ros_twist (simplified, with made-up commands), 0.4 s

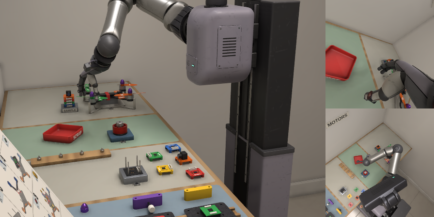R 392 -247 123, 0 -1 -100, 48 -88 1, 63, tips 13 2 104, 20 77 105, 5 77 105, -8 34 55. Base. Camera 571 1147 523, -28 -91 -31, -95 30 -1

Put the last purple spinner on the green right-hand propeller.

twist: {linear: {x: 0.040, y: 0.224, z: -0.001}, angular: {x: 0.01, y: -0.01, z: 1.04}}
gripper: {position: 0.063}
thumb: {thumb_x: 0.000, thumb_y: 0.000, thumb_z: 0.000}
index: {index_x: 0.000, index_y: 0.000, index_z: 0.000}
middle: {middle_x: 0.000, middle_y: 0.000, middle_z: 0.000}
ring: {ring_x: 0.000, ring_y: 0.000, ring_z: 0.000}
cmd_vel: {linear: {x: 0.000, y: 0.000}, angular: {z: 0.000}}
